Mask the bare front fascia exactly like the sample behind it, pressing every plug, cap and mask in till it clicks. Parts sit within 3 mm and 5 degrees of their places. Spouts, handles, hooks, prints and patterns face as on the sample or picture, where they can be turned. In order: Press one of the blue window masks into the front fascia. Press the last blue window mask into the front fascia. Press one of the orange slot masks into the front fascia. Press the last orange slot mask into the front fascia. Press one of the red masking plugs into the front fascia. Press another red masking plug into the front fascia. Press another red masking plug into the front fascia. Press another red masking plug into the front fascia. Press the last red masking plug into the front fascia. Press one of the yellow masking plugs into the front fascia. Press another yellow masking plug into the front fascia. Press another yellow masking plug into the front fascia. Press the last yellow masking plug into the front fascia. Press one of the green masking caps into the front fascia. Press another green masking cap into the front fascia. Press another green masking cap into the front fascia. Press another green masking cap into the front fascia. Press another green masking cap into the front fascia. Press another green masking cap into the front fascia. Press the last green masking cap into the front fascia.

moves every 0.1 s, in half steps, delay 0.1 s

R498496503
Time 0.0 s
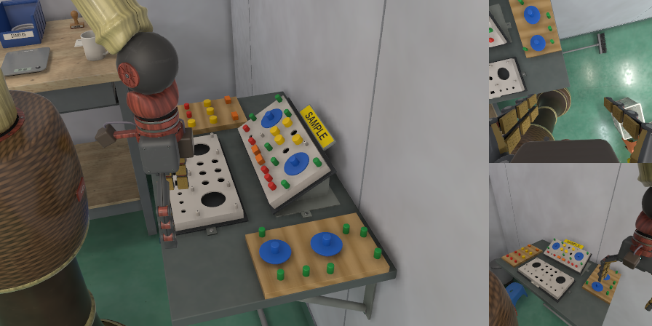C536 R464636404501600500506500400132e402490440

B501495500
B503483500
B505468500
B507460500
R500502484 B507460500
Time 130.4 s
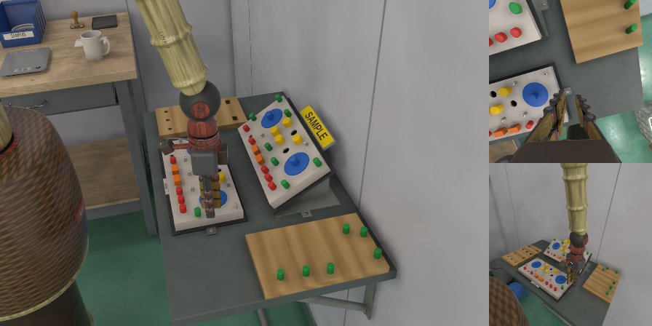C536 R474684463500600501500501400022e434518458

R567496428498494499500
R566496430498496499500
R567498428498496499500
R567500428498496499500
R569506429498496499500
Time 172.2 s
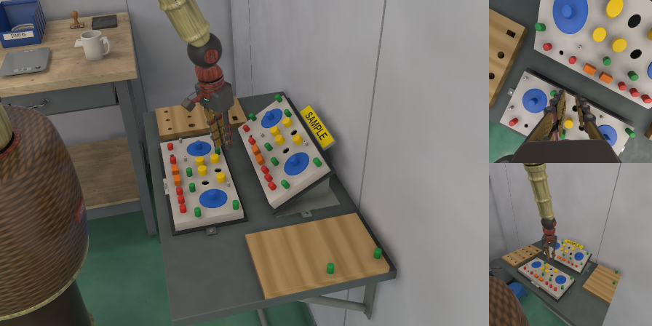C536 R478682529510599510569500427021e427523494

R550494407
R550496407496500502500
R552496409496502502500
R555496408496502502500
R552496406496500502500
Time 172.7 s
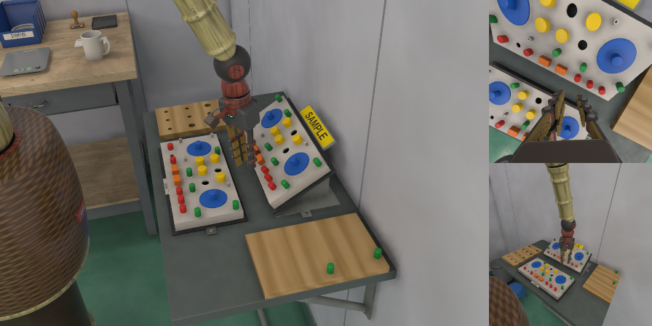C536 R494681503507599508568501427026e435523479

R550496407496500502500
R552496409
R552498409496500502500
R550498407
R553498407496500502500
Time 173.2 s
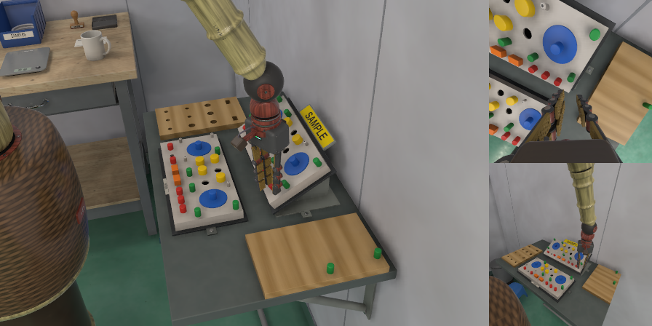C536 R509681478504600505568501427026e443527465

R553496407496500502500
R552496409496500502500
R552498409
R552500409496500502500
R552506409
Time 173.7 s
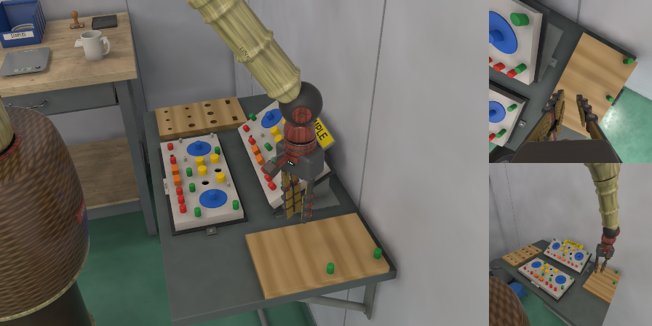C536 R523681453502600503569501427026e450533451

R551514410496500502500
R543522420
R535528436
R524530457
R511526476497500500500
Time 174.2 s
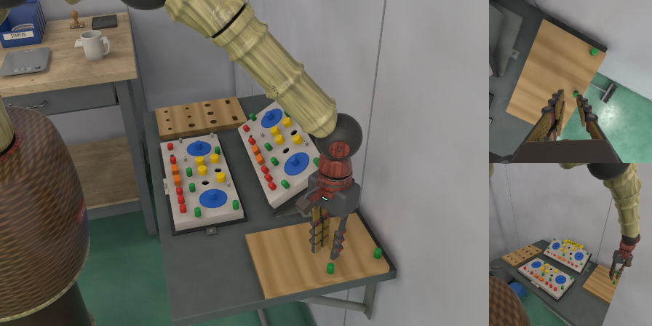C536 R536687432500600502569501427026e457546440

R505516491
hold
hold
hold
hold
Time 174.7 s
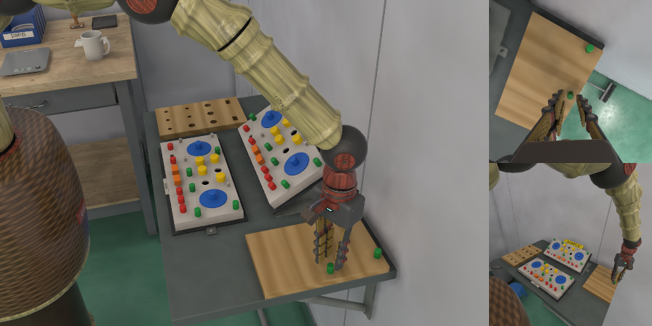C536 R537691430499600500569501427026e459551438

hold
hold
hold
R498496503
hold
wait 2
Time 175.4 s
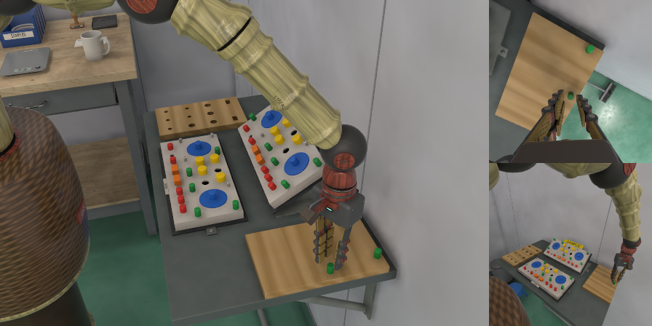C536 R537691430500600500569501427026e459551438

R498512499
R498526499
R496524499
R497512500
hold
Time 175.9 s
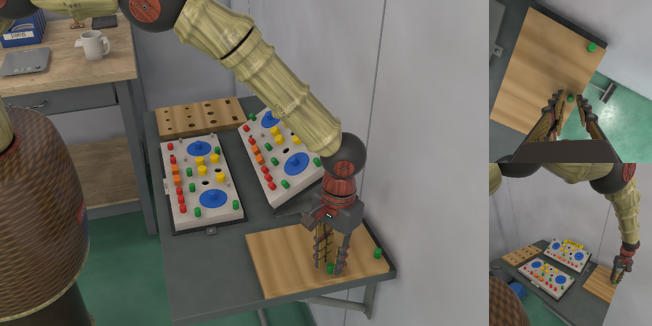C536 R537695430499600500569501427026e460554438

hold
R497494500500500497474
hold
R498498499500500500500
R500498500
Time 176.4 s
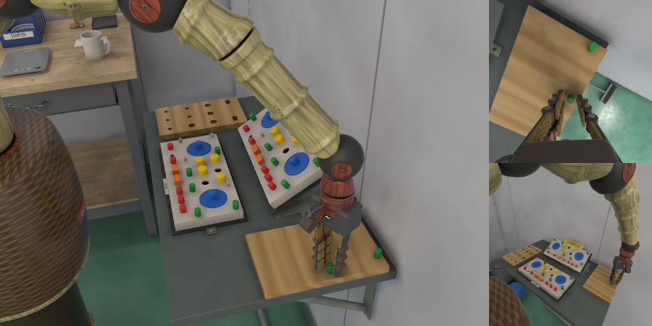C536 R537696430501600500569500427026e460554438

hold
hold
hold
hold
hold
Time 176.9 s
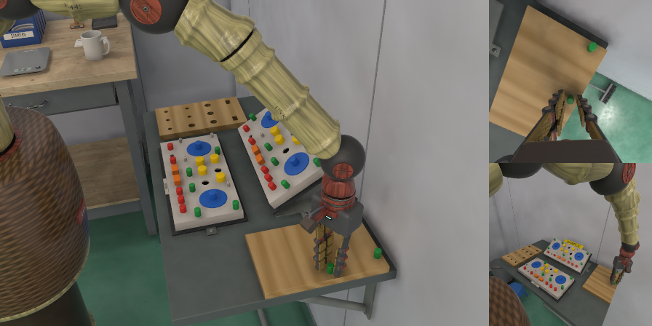C536 R537696430500600500569500427025e460555438

R497496500
hold
hold
hold
hold
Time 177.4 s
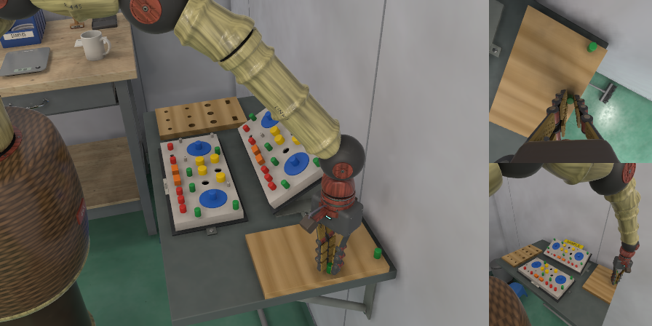C536 R537696430500600500569500427013e460554438

R497494500
R495480503
R490464510
R477454525
R466454542
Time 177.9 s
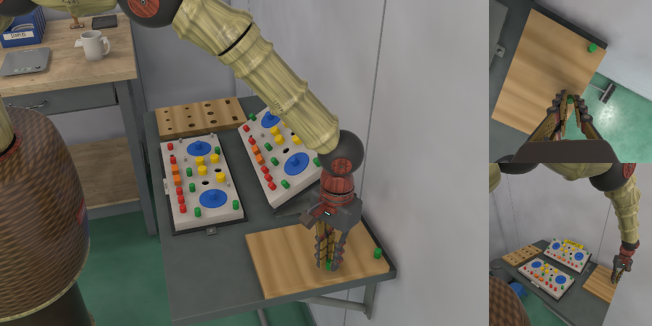C536 R536693431500600500568500427013e459551439

R453458562
R443466575
R437474583
R434482583
R433490585
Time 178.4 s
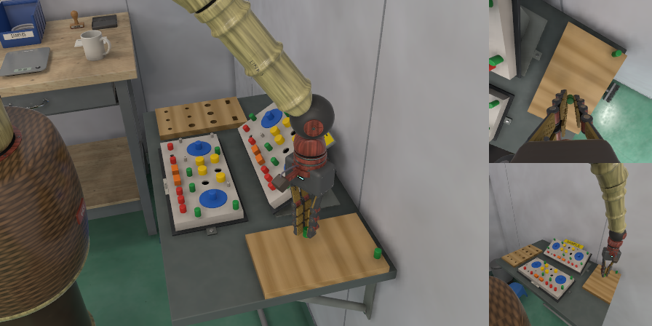C536 R524683448501600500569499427013e452536449

R433496585
R434498583
R434496583
R434496583
R433496585
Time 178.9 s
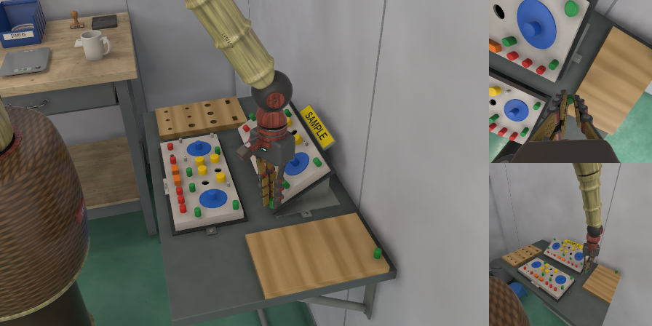C536 R506683471501600500568499427013e445528462

R431496583
R434496583
R434498583
R434496583
R434496583
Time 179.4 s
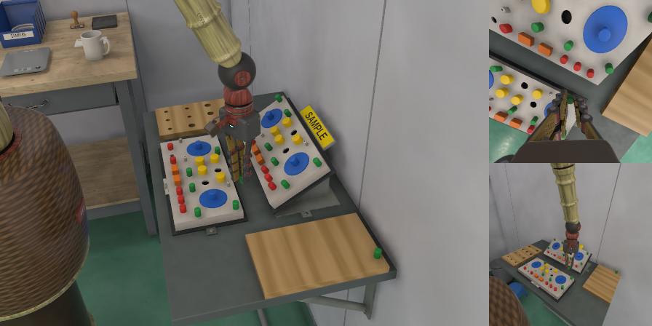C536 R489683495501600500569499427013e437524477

R434496583
R434498583
R434496583
R434496583
R434496583500500500500
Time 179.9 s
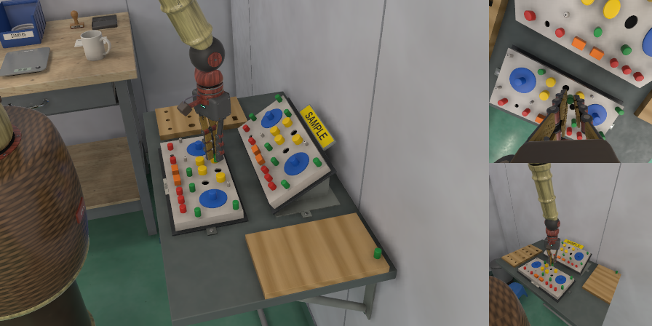C536 R471683518500600500568500427013e427522492

R434498583
R435498586
R436498584
R437502583
R444508571
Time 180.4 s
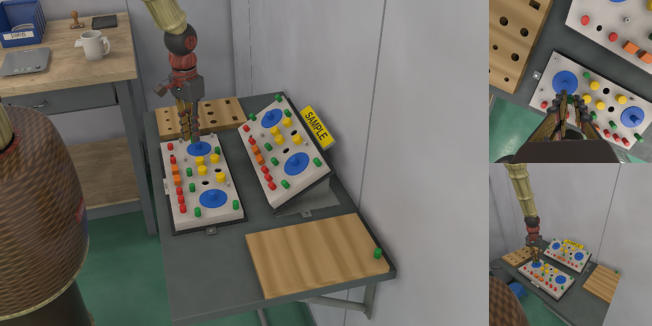C536 R455683539501600499568499427013e416522506

R457514555
R471516536
R484518518
R495510506
hold
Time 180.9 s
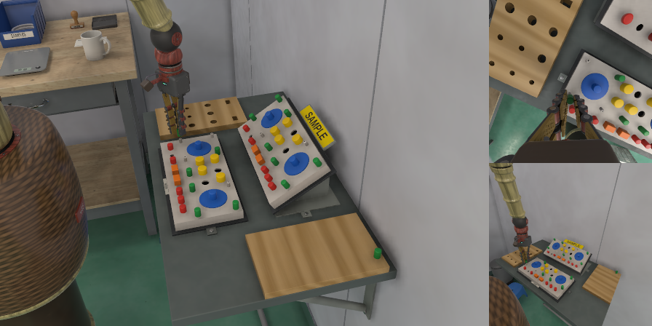C536 R443687555500600500568499427013e411526515

hold
R497496498
hold
hold
hold
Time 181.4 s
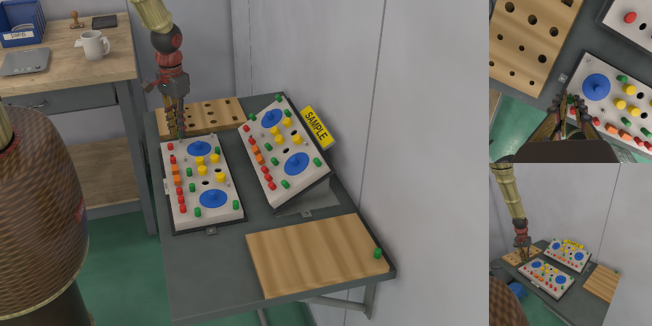C536 R443688555500600500568500427013e411527516

R498496496
hold
hold
hold
R497500498
R497506498
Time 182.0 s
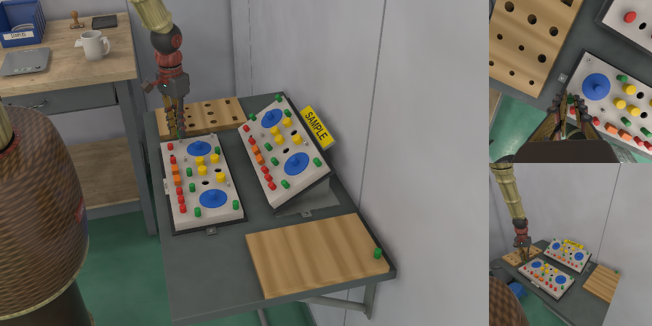C536 R443688555500600500568500427013e411527516

R497514498
R500522497
R500530497
R497534498
R497522498
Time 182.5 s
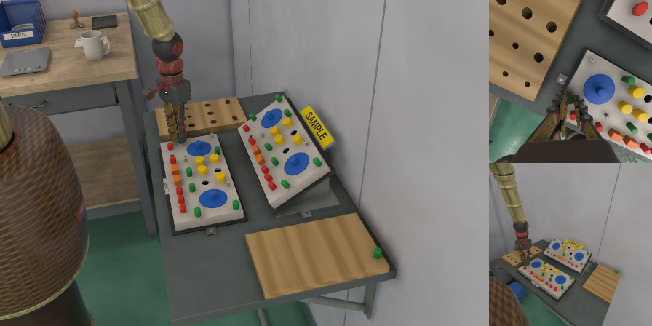C536 R443693555500600500568500427013e413531517

R497518498
R498506496
R498496496
R498492496
hold
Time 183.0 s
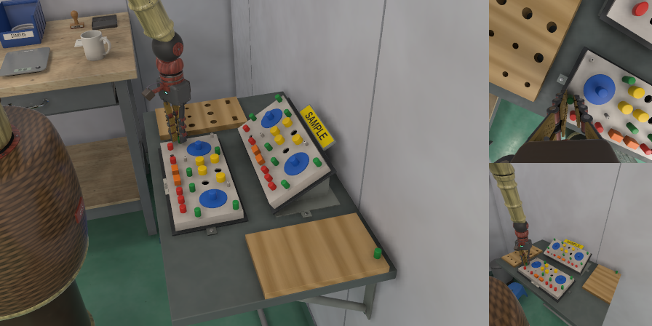C536 R443693555500600500568500427013e413531517

hold
R497492498500500500510
R497492498500500500508
hold
hold
hold
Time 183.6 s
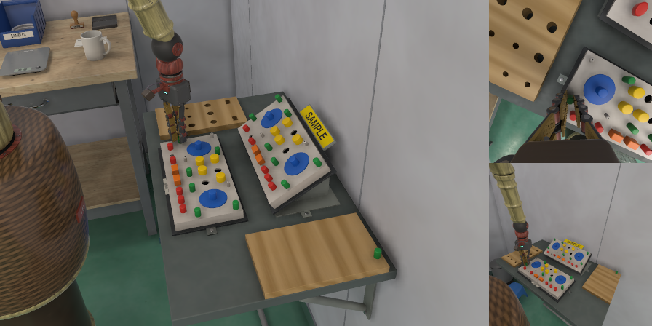C536 R443693555500600500569500427013e412531517

hold
hold
hold
R500488497
R500470497
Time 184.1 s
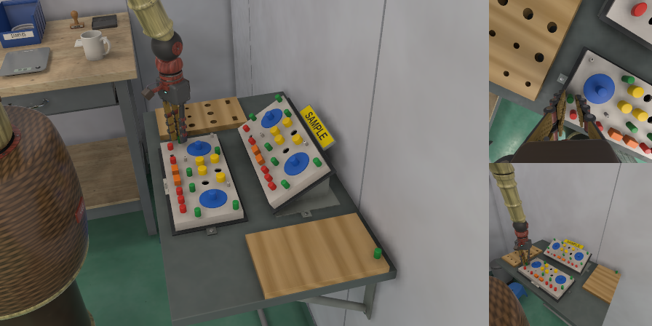C536 R443693555500600500569500427021e412531517

R502452494
R510438485
R526434470500502500505
R546436455500504500500
R560444440500506500500
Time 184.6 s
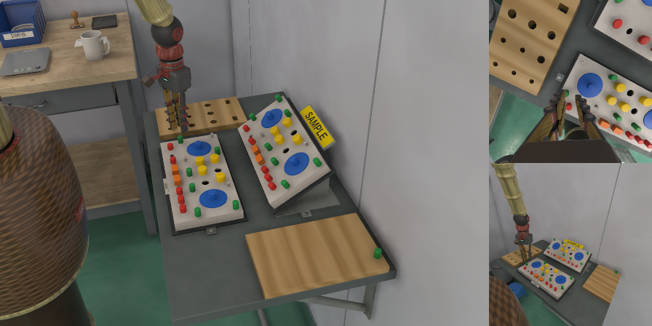C536 R445682553501600501568500427021e411521511

R569454432501510498500
R571466426502512497500
R574472426501512496500
R575480424500510497500
R577486426501510496500
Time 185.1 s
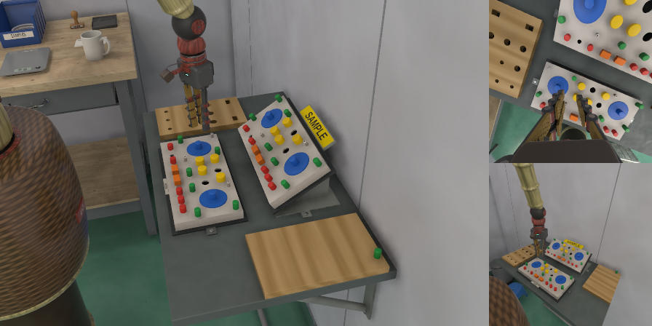C536 R463671536502600502562501422026e417513496

R575492424501512496500
R576494423501512496500
R576496423501512496500
R574498423501512496500
R575498424501512496500
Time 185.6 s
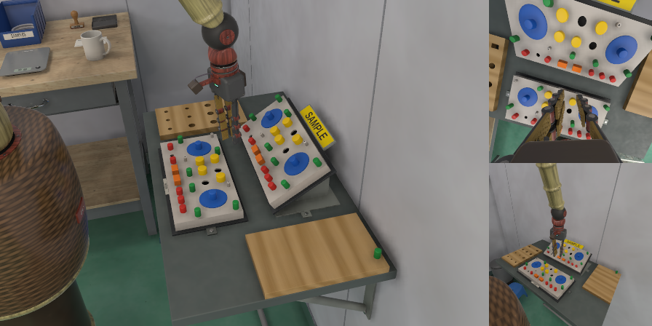C536 R484668516504600504554501416026e427514484

R575496424501512496500
R576496423501512496500
R576496423501512496500
R575498424499512494500
R577496426499512494500
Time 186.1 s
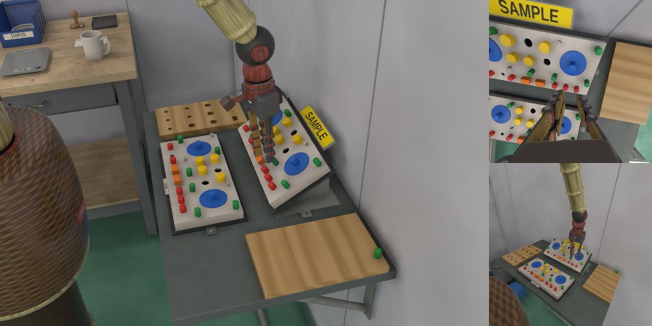C536 R507668494508600505543501410026e437519472

R575496424501512496500
R576498423501512496500
R576500423501510496500
R575502424499512494500
R575504424499512494500
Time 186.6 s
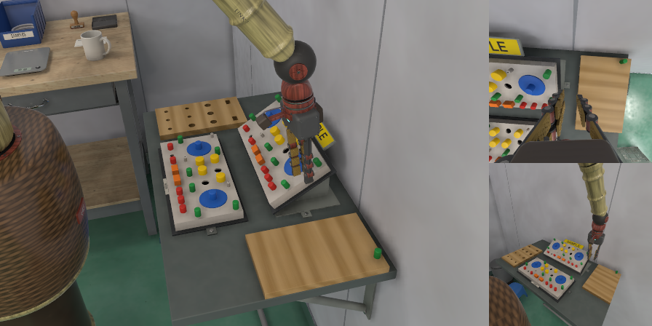C536 R528669473511599505533501406026e446526460

R574510426501512496500
R574518426501510496500
R573526427499508494500
R570536431
R566544433500502497500
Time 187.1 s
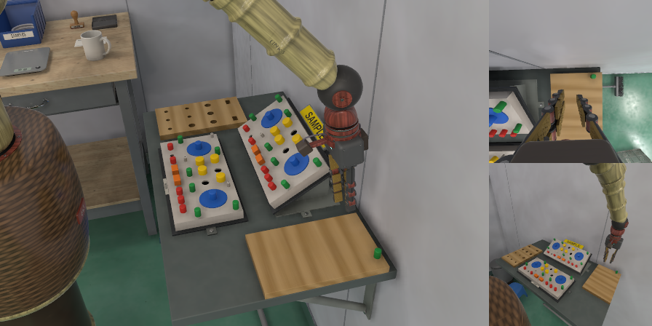C536 R549673453514599504524501403026e456540450

R555552444
R541554458
R524548476
R509536489
R501520498
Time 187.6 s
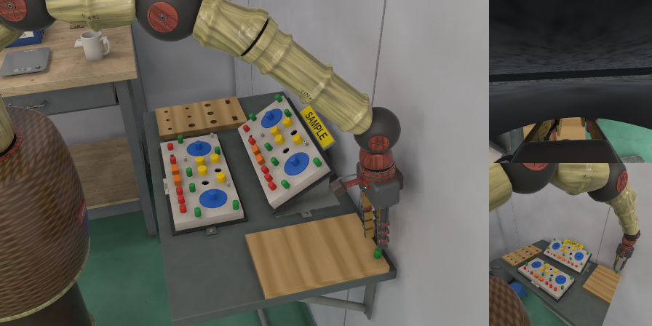C536 R563687440514599504523501403026e464561443

R496506502
hold
hold
hold
hold
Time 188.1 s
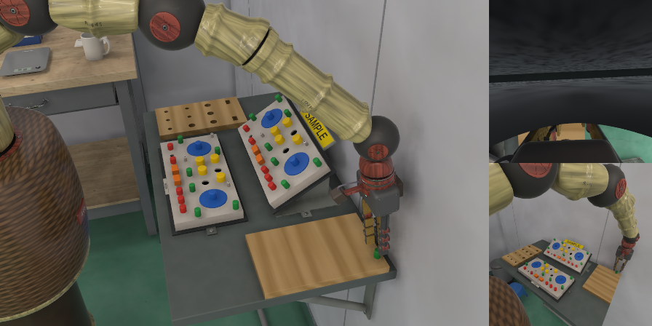C536 R564690439515599504523500403026e465563443

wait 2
R496496502
hold
R497496500
hold
R498498499
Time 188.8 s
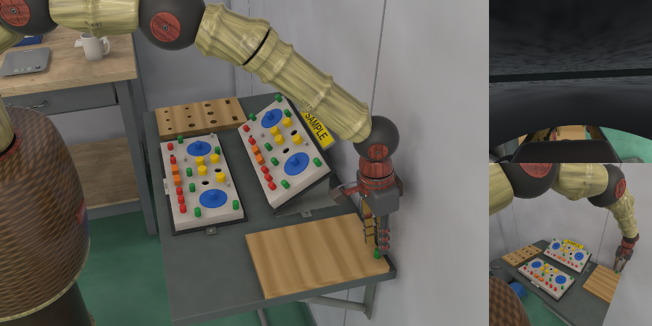C536 R564690440515599504523500403026e465563443

R497512500
R497526500
R497526500
R497514500
hold
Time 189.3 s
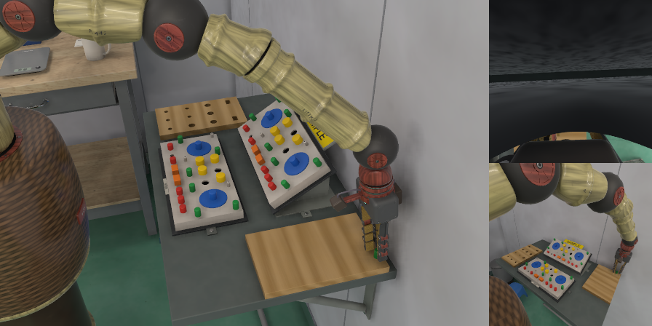C536 R564696440515599504523500403026e466568443

R496496499
hold
R496496499500500500474
hold
hold
hold
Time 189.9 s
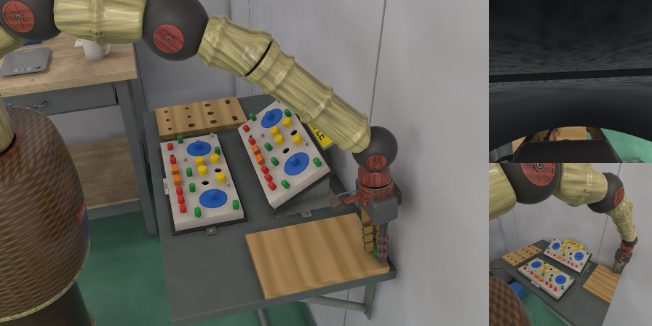C536 R564696440515599504523500403026e466568443

hold
hold
hold
hold
hold
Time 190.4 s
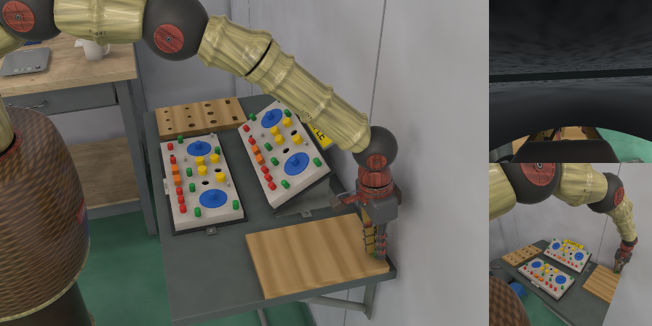C536 R564696440515599504523500403014e466568443

hold
R497494500
R497478500
R495460503
R487442513
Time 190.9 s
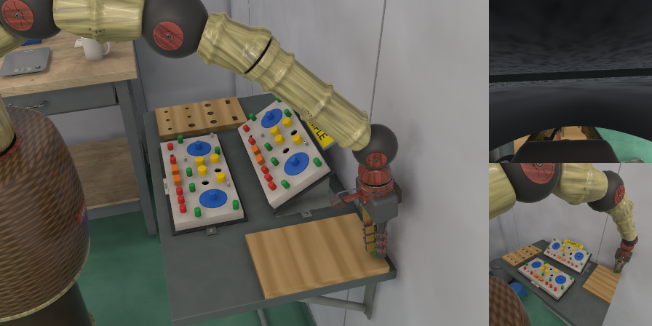C536 R564694440516599504523500403013e465567443

R475436526
R464430543499498502500
R452432557499494502500
R444438568502492501500
R437446573502490501500
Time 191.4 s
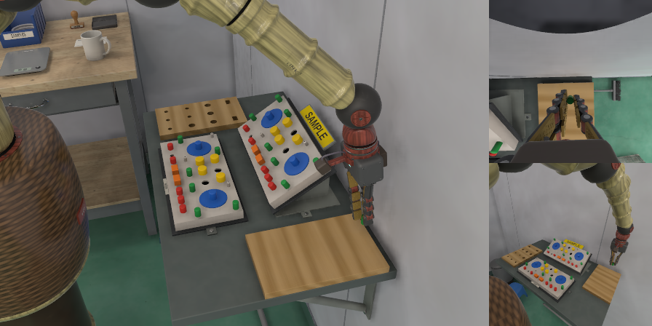C536 R557679449516599503525499403013e460548448

R434456577500488503500
R434464580500488503500
R433470582500488503500
R430476582502486501500
R430480582502486501500
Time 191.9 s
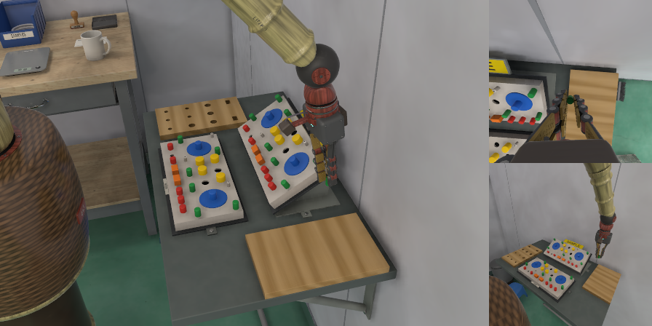C536 R538667472515599505536499407013e450530459

R428486581502488501500
R430488582502488501500
R430494582502486501500
R430494582502486501500
R428498581502488501500
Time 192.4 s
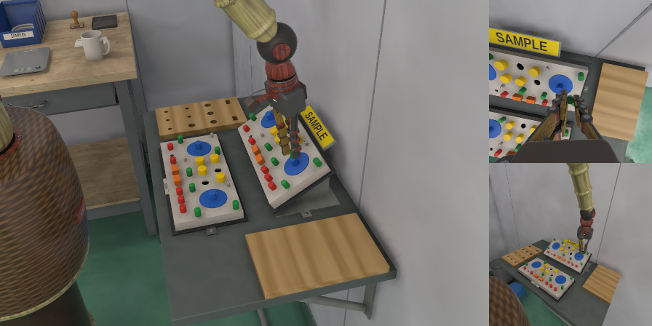C536 R521665493515599507546500411013e440521470

R430496582500488500500
R430496582500488500500
R430496582502488501500
R431496581502486501500
R431500581502486501500
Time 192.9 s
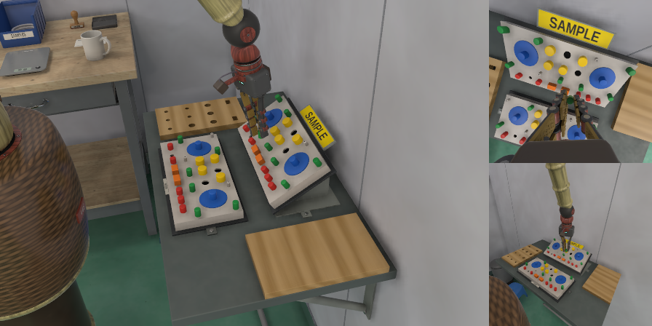C536 R502665516514599508556499417013e431516482

R428504581502488501500
R430510582502488501500
R431516581502488501500
R431524578502488501500
R435530576502490501500
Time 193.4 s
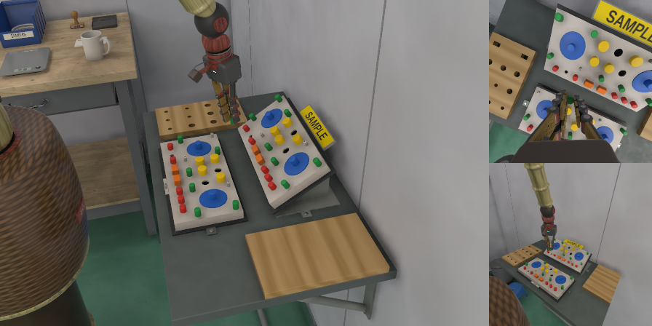C536 R484668539512599510565499424013e423516495

R437540573
R441548568
R453552552
R468552534
R482544516
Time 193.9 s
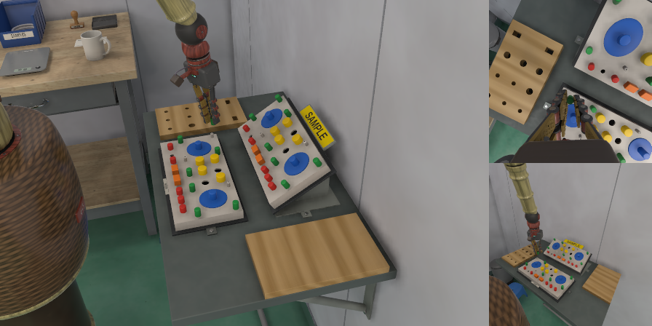C536 R467682559511599510568500427013e418525509

R492530504
R497512500501500498500
hold
hold
hold
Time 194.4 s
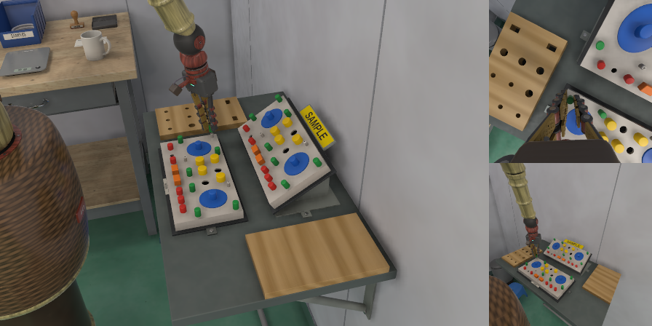C536 R466688561511599511568500427013e419530513

hold
hold
R498496496
R499496494
hold
hold
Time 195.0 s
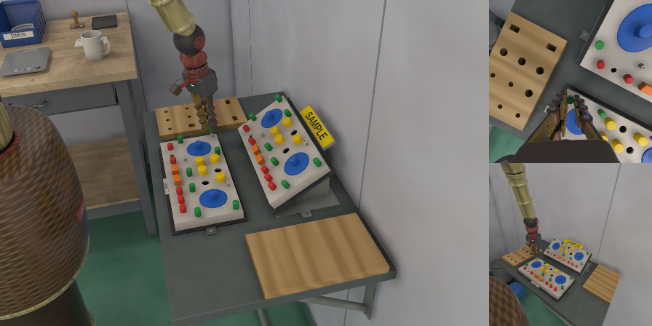C536 R466688560511599511568500427013e419530513

hold
R498502499
R497508500
R497516498
R497520498
R498528499
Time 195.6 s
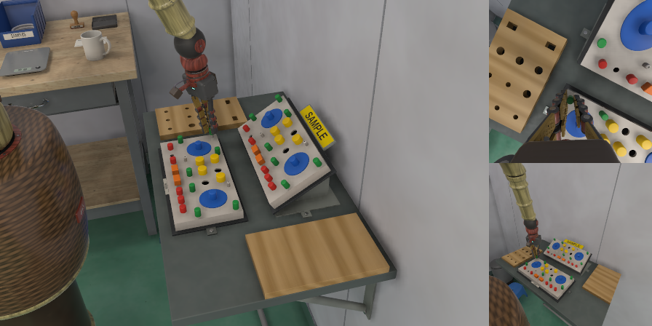C536 R466690561511599510568500427013e420532513

R498532499
R498524499
R498520499
R498508499
R498498499
